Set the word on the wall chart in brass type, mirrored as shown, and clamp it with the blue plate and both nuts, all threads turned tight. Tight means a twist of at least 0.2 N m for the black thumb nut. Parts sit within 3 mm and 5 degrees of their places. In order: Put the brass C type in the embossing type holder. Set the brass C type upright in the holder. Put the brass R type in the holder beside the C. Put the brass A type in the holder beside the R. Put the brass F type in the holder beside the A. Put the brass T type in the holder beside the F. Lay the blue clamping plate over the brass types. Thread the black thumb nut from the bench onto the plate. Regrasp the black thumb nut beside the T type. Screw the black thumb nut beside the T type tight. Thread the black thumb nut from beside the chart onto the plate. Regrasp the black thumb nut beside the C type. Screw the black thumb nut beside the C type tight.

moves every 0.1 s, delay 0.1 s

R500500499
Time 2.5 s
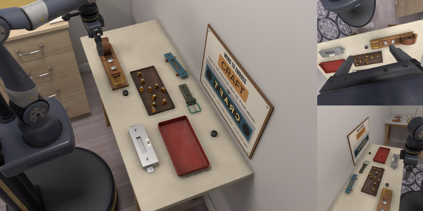C551 R436709493500600500455500589110e378639433

B505499500
B518496500
R502500500 B531492500
B537491500
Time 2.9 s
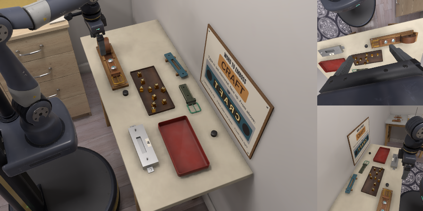C551 R443708495500600500455500589110e385639434

B531493500
B516496500
hold
hold
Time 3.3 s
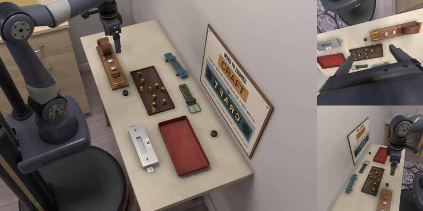C551 R452709497499600500455500589110e393639436

hold
hold
hold
hold
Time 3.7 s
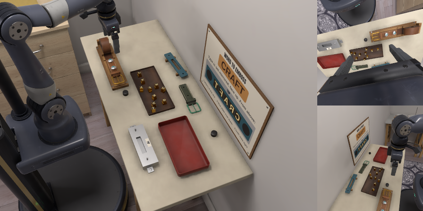C551 R451709497500600500455500589110e393639436

R509507499500499500460
R520515498500497500460
R532523498500495500460
R539529498500492500460
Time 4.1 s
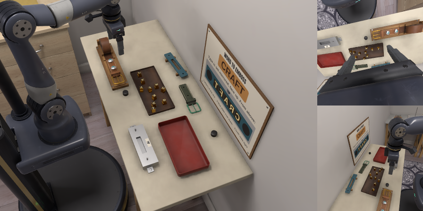C551 R459714496500600500451500587089e398639441

R544533498500490500460
R545534497500489499460
R545535497500488499460
R543536497500488499464
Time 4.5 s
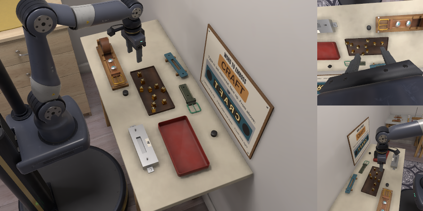C551 R478729495499600500438500578053e413642450

R542538498501488499500
R541538498501489499500
R540539498500490499500
R538538498500491499500
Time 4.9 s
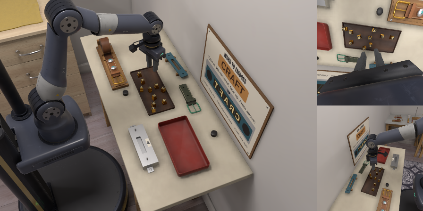C551 R496746495499600500426500567026e430649457

R530532498500494499500
R521525498500497499500
R511516499
R504510499
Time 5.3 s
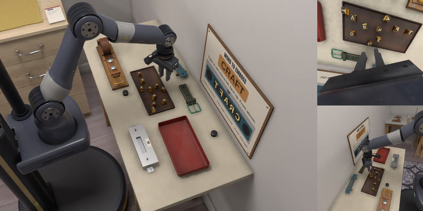C551 R506758494500600500422500563026e441656461

R500505500
hold
hold
hold
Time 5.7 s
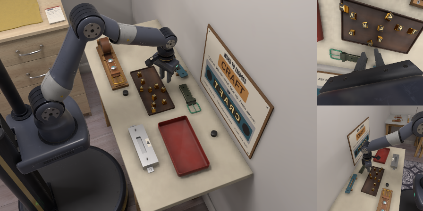C551 R506759494500600500422500563026e441656461

hold
hold
R499499498
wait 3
R497508498500498500500
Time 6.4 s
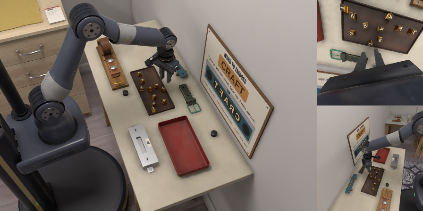C551 R506759494500600500422500563026e441656461

R495518497500496500500
R495524496500495500500
R496524497500495500500
R498520498
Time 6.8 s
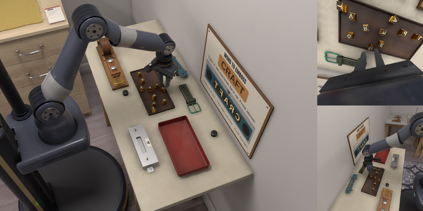C551 R504768493500600500418500558026e444658462

R499513499
R499507499
R499504499
hold
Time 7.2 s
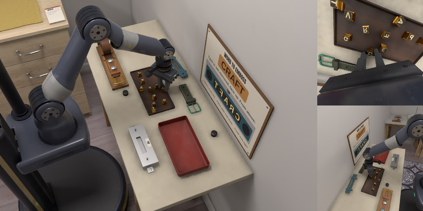C551 R504773493500600500418500557026e446660463

hold
R500499500501500500481
hold
hold
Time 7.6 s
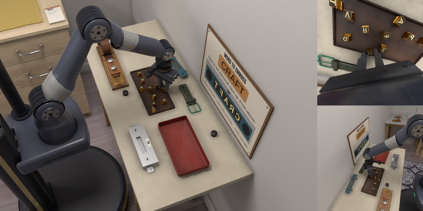C551 R504773493500600500418500557014e446660463

hold
hold
hold
R499499499
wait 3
R500489499
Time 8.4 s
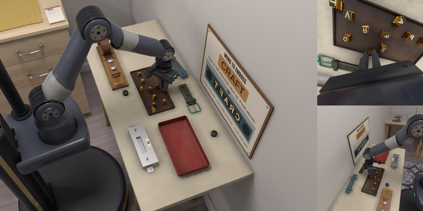C551 R504773493500600500418500557013e446660463

R499479497500499500500
R496472487500496500500
R493470475500493500500
R490477462500489500500
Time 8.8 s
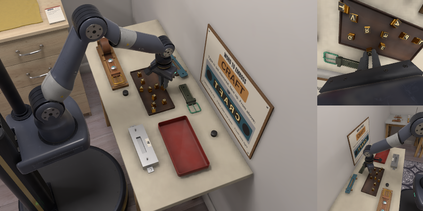C551 R503766491500600500416500555013e442656460

R487488453499486500500
R486494450499483500500
R486494450499481500500
R486495450500480500500
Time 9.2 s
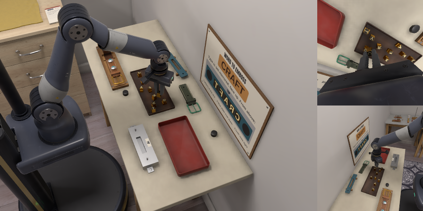C551 R498759470500600500406500533013e432648448

R486496449500479500500
R487497449499479500500
R487499450499479500500
R487501450499479500500
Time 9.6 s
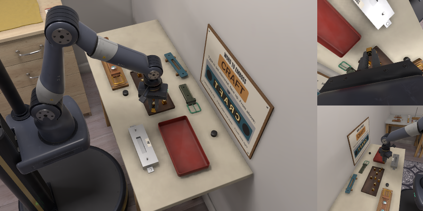C551 R493757451500600501400500507013e427645441

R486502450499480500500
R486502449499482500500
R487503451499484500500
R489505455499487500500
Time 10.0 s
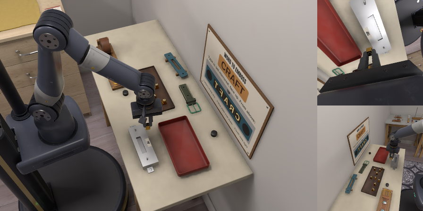C551 R486758426500600501403500475013e423644432

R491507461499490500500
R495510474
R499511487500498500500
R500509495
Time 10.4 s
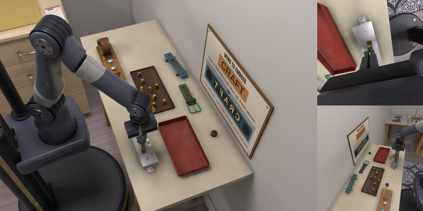C551 R483761413500600500407500464003e423644428

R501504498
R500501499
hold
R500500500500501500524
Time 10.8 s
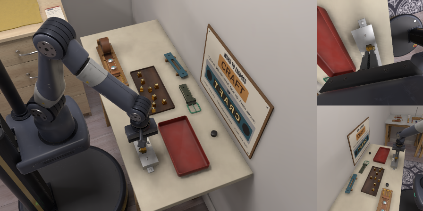C551 R484764411500600501407500463003e425645427

R499499499502509497500
R497499498504520493500
R496498498505526491500
R496498499506527491500
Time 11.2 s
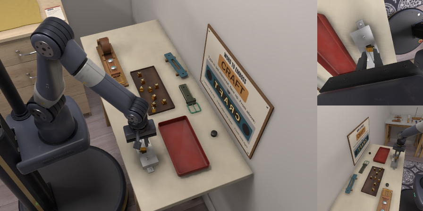C551 R483763411507600504402508482027e422644427

R497499499508527491500
R498500498509527492500
R498500499509527492500
R499500499510526492500
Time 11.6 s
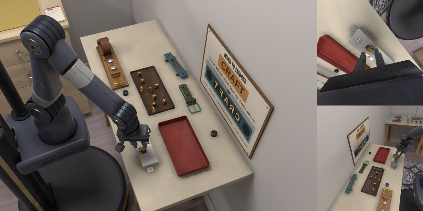C551 R482763410520597509404519519027e418643426

R499501499512525493500
R499501499513525494500
R498501499513525494500
R498501499514525494500
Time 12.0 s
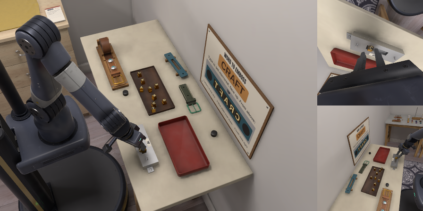C551 R481763410537592515424521561027e414642425

R498501499516524494500
R498502499516523495500
R498502499515521496500
R498502499513517496500
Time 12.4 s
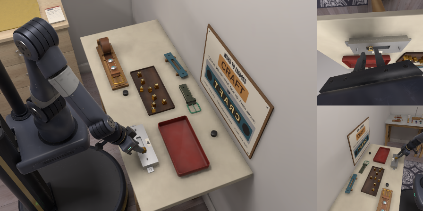C551 R480764409550585519452508587027e415643422

R499501499509510497500
R500500499503504499500
hold
hold
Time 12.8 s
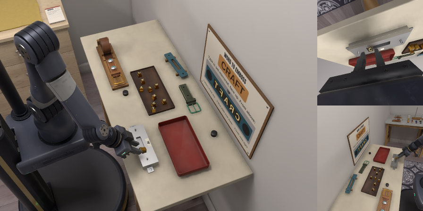C551 R480765409555581521464500593027e415643420

hold
hold
R500501501
hold
hold
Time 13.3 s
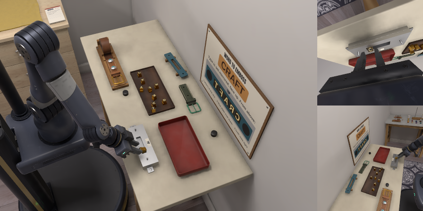C551 R480765409555581521464500593027e415643420

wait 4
R503505502
R506509504500499500500
R506510503
R504507502
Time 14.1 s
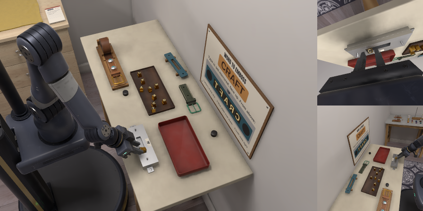C551 R481767410555581521464500593027e418644419

R503504501
R502502501
hold
hold
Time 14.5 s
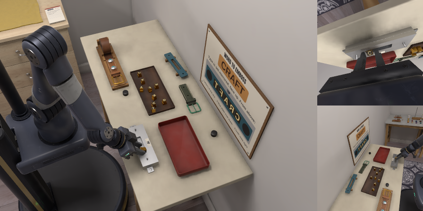C551 R483769411555581521463500593027e421645418

hold
R500500500501500500480
hold
R500499500500500500500
R500499500
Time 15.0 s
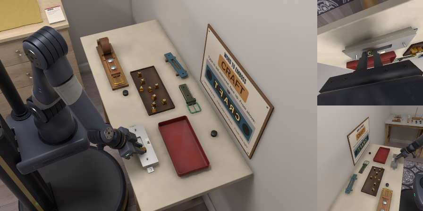C551 R483769410555581522463500593015e421645418

hold
hold
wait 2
R500498500
R500497500
